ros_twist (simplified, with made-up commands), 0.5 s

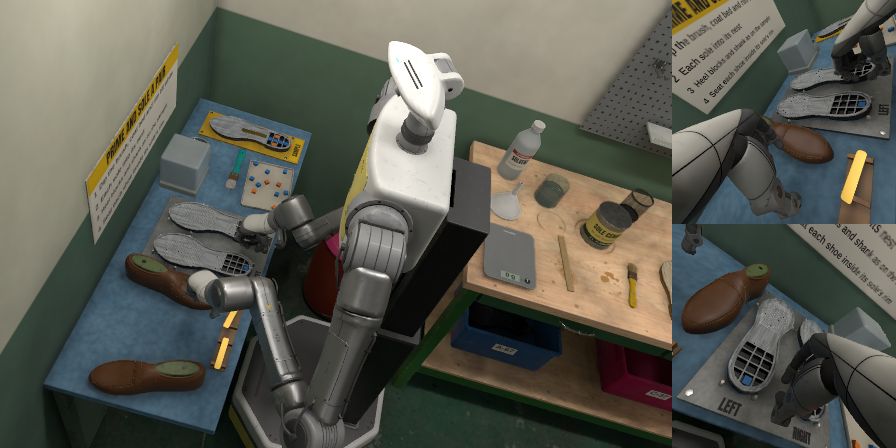R 329 -64 47, -10 0 -99, 99 -14 -10, 4, tips 17 36 123, 18 65 124, 7 47 79, -11 44 71. L 393 174 103, -1 0 -100, -77 64 1, 45, tips 12 -9 132, 16 -93 134, 7 -47 80, -11 -43 71. Base. Camera 231 931 1439, -6 -64 -76, -95 -18 24

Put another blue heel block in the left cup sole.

right_twist: {linear: {x: -0.017, y: -0.232, z: 0.003}, angular: {x: -0.01, y: -0.09, z: -0.07}}
right_gripper: {position: 0.004}
right_thumb: {thumb_x: 0.000, thumb_y: 0.000, thumb_z: 0.000}
right_index: {index_x: 0.000, index_y: 0.000, index_z: 0.000}
right_middle: {middle_x: -0.002, middle_y: 0.000, middle_z: 0.002}
right_ring: {ring_x: 0.000, ring_y: 0.000, ring_z: 0.000}
left_twist: {linear: {x: 0.000, y: -0.001, z: 0.000}, angular: {x: 0.00, y: 0.00, z: 0.00}}
left_gripper: {position: 0.045}
left_thumb: {thumb_x: 0.000, thumb_y: 0.000, thumb_z: 0.000}
left_index: {index_x: 0.000, index_y: 0.000, index_z: 0.000}
left_middle: {middle_x: 0.000, middle_y: 0.000, middle_z: 0.000}
left_ring: {ring_x: 0.000, ring_y: 0.000, ring_z: 0.000}
cmd_vel: {linear: {x: 0.000, y: 0.000}, angular: {z: 0.000}}
